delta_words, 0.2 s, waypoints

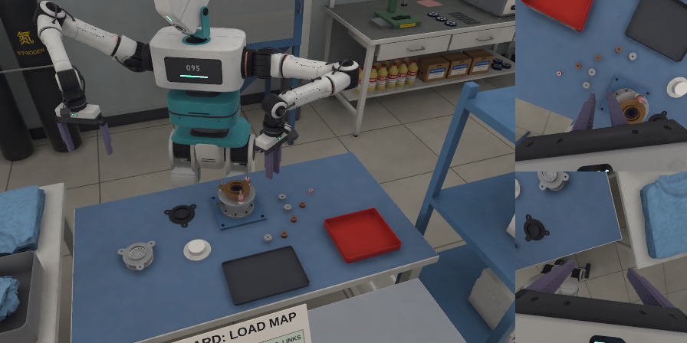R -577 842 1149, 0 100 0, -99 0 12, 128. L 50 898 1090, 0 100 1, -64 1 -77, 27. Base. Camera 1068, 0 63 77, 100 0 0

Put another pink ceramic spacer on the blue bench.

R right 0 tipaway 0 L left 45 up 1 near 25 cw 5 B500500500
